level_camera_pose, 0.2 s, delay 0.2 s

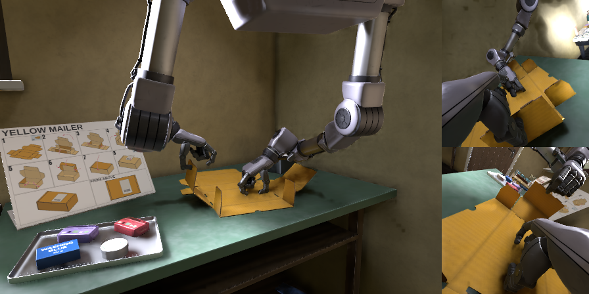R 102 336 957, -10 99 -3, -95 -11 -28, 24, tips 16 20 108, 23 75 110, 5 44 74, -11 40 66, -27 38 59. L -74 222 904, 17 98 5, -95 17 -27, 27, tips 16 -17 108, 23 -75 109, 5 -44 74, -11 -40 66, -27 -38 59. Base. Camera 1109, 0 17 99, 100 3 0
R525584489490599497405489472024t500500500i500500500m500500500r500500500l500500500 L482555476517598505405517473027t500500500i500500500m500500500r500500500l500500500 B500500500

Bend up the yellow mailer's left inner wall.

R525585489488599497405488471026t498499503l500500499 L473560474518598505406519473025t500498500i500501500m500500499
